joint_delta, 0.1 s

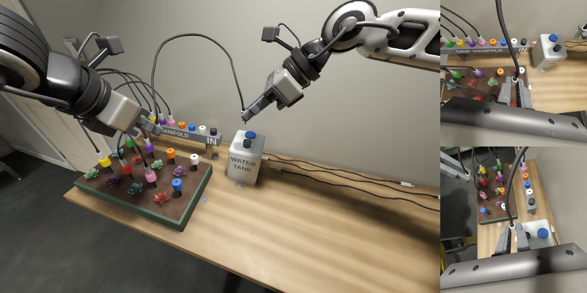R joints 111 47 -95 105 -63 59 -17, 459 -67 262, 18 60 -78, 96 -30 0, 12. L joints 122 62 -100 134 -94 66 40, 409 149 252, 55 -30 -78, -56 -83 -8, 12. Torso joints 415. Base. Head 0 40. Camera 125 0 437, 77 0 -64, 0 -100 0

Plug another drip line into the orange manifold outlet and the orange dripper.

R483460498466490471503488 L500464483523413529662488 B500500500 E500500
